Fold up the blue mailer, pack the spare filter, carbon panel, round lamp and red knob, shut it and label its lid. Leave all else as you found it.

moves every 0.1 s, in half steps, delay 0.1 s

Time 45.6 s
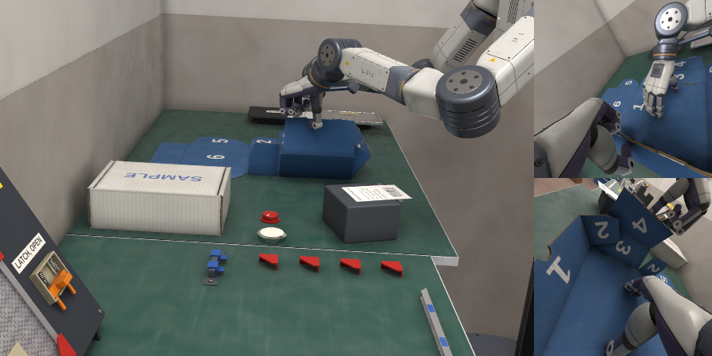C519 R531626664498600498468498405096t516493622i521606624m504603625r488607621l472603603e614584710 L525596629500599512567509426009t515481607i520458563m506456574r490460566l479461560e586559537

Rm500510500 L500488550486520502500
L500464496492512501500
Rt501499500m500510499 L497450462496508500500
L497450462498506498500
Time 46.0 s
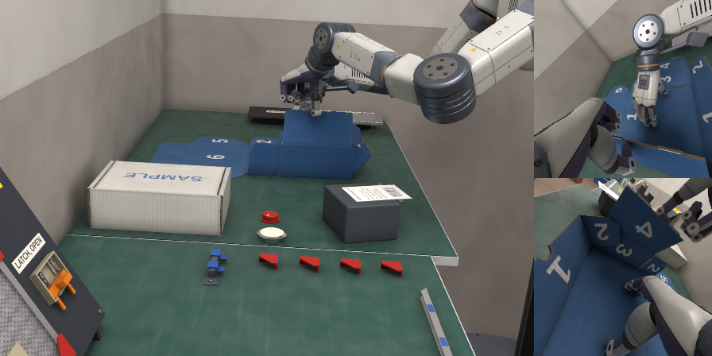C519 R531626664498600499468498405096t516492622i521606624m504608625r488607621l472603603e614584710 L526590633499600504558504419009t516481607i520458563m506456574r490460566l479461560e581555541

L495470478498504498500
Rm500504500 L495490493
hold
Rm500499501
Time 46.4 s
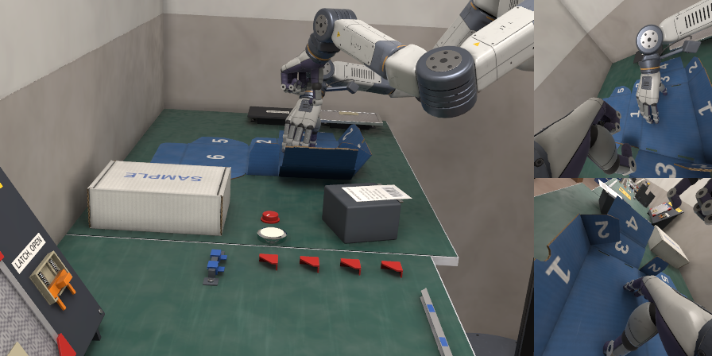C519 R531626664498600500468499405096t516492622i521606624m504613624r488607621l472603603e614584710 L526586630500600503557503418009t516481607i520458563m506456574r490460566l479461560e580553539

Rm500498501
Rm500497502
Rm500496502
Rm500494502
Rm500493502 L496502499
Rm500492502
Rt502501500m500492502
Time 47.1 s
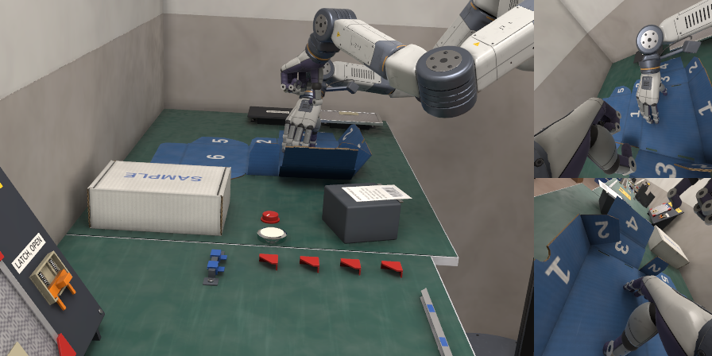C519 R531626663498600499468499405096t516491622i521606624m504612624r488607621l472603603e614584710 L526586629500600504557503418009t516481607i520458563m506456574r490460566l479461560e580553538

Rm500491502
Rm500490502
Rt502501501m500489503
Rm500488503
Rm501487503
Rm501487503
Rm501486503
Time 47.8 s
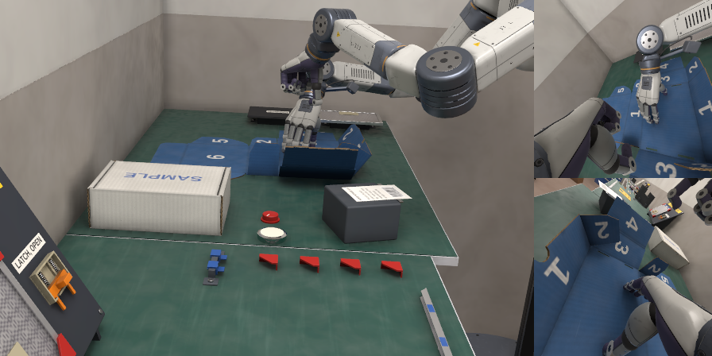C519 R531626663498600499468498405096t516489622i521606624m504610625r488607621l472603603e614584710 L526586629500600504557503418009t516481607i520458563m506456574r490460566l479461560e580553538

hold
Rm501485503
hold
Rt502502500m501484503
Rm500483503
hold
Rm500482503
Rm501481503
hold
Rm501480503
hold
Rm501479503
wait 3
Lt500501502i500503507m500500502
Rm500484502 Lt501506510i500505530m499499515r500501505l500500502
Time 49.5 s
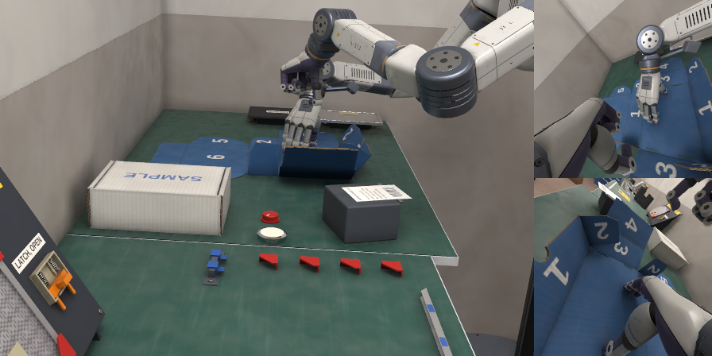C519 R531626663498600498468497405096t517490622i521606624m504604626r488607621l472603603e614584710 L526586629500600504557503418009t516481607i520458564m506456574r490460566l479461560e580553538

Rm500485502 Lt502517516i501481556m498481538r499495531l502504516
Lt502526514i501447555m498457547r497466553l498486541
Lt500524507i501436531m499447534r495438548l494451545
Rm500486502 Lt499514501i500452505m500459513r497441525l492437527
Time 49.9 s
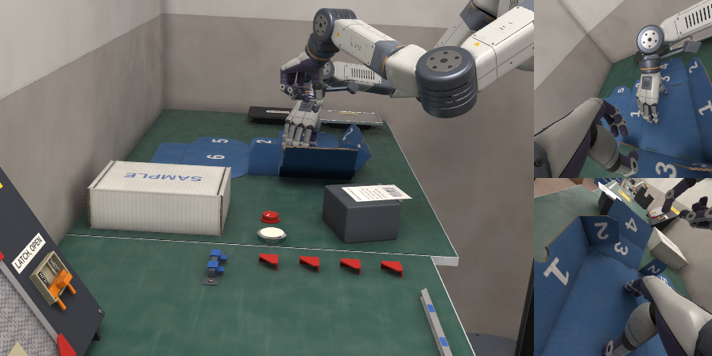C519 R531626663498600498468497405096t516490622i521606624m504604625r488607621l472603603e614584710 L526586629500600504557503418058t518502623i521429626m504430620r486446610l479459590e580553538

Lt497505500i500478497m500478501r501467504
Rm500487502 Lt498502500i500491498m500487500r502486498l499476493
Lr501493499l500490495
Rm500488502 Lr501495499
